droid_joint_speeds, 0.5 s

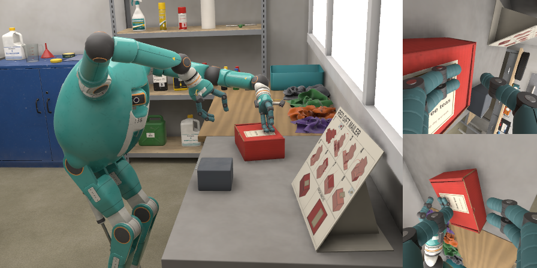R joints 144 82 -119 121 95 -38 -128, 527 -161 999, 45 35 -82, -84 -14 -52, 45, tips 0 -31 145, 12 30 146, -12 30 146. L joints 89 38 -53 63 -76 45 -40, 697 -23 915, 32 -77 -55, 24 -50 83, 26, tips 0 23 145, 12 -20 147, -12 -21 147. Torso joints 418. Base. Camera 1007 -1810 1463, -30 90 -30, 95 30 -4

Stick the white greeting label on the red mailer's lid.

[0.00, 0.01, 0.00, 0.01, -0.01, 0.00, 0.01, 0.64, 0.000, 0.000, 0.000, 0.000, 0.000, 0.000, 0.000, 0.000, 0.000, 0.28, 0.41, -0.23, 0.69, -0.28, 0.21, 0.78, 0.51, 0.000, 0.027, -0.001, 0.000, -0.006, -0.004, 0.000, -0.010, -0.004, 0.001, 0.000, 0.000, 0.000]
